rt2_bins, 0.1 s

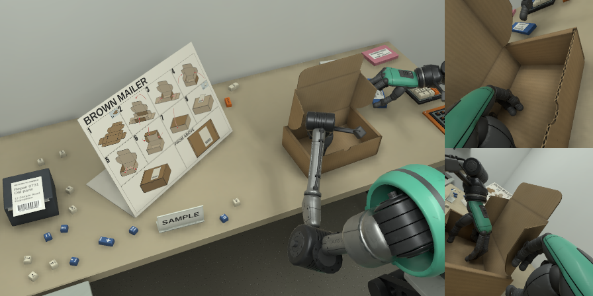R 564 -150 114, 27 52 -81, 39 71 59, 28, tips 15 25 124, 23 67 125, 6 69 125, -9 40 66, -21 40 59. L 530 27 17, 0 0 -100, -73 68 0, 59, tips 15 -9 125, 24 -84 125, 6 -83 125, -10 -40 66, -22 -39 60. Base. Camera -315 752 1089, 64 -31 -70, -43 -90 0

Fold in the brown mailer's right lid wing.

0 127 132 128 124 130 114 174 128 128 128 129 129 128 128 128 128 128 128 128 128 128 128 128 128 128 128 128 128 85 128 128 128 128 128 128 128 128 128 128 128 128 128 128 128 128 128 128
